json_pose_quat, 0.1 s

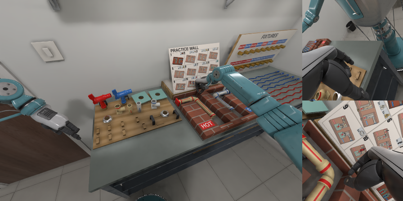R 701 -330 86, 7 -20 -98, 94 34 0, 1, tips 15 35 124, 16 59 125, 7 43 74. L 363 341 123, 0 1 -100, 20 98 1, 59, tips 15 -1 126, 19 -94 127, 5 -55 109. Base. Head 0 43. Camera 154 0 510, 73 0 -68, 0 -100 0
{"right": {"position": [0.701, -0.330, 0.086], "rotation": [0.087, 0.570, 0.815, -0.060], "gripper": 0.001, "thumb": [0.015, 0.035, 0.124], "index": [0.016, 0.059, 0.125], "middle": [0.007, 0.043, 0.074]}, "left": {"position": [0.363, 0.341, 0.123], "rotation": [0.000, 0.098, 0.995, 0.003], "gripper": 0.059, "thumb": [0.015, -0.001, 0.126], "index": [0.019, -0.094, 0.127], "middle": [0.005, -0.055, 0.109]}, "base": [0.000, 0.000, 0.000], "head": [-0.002, 0.751]}

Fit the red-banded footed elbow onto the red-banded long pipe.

{"right": {"thumb": [0.016, 0.035, 0.125], "index": [0.015, 0.059, 0.125], "middle": [0.007, 0.044, 0.074]}, "left": {"gripper": 0.096, "thumb": [0.016, 0.012, 0.123], "index": [0.024, -0.106, 0.124], "middle": [0.006, -0.101, 0.126]}}
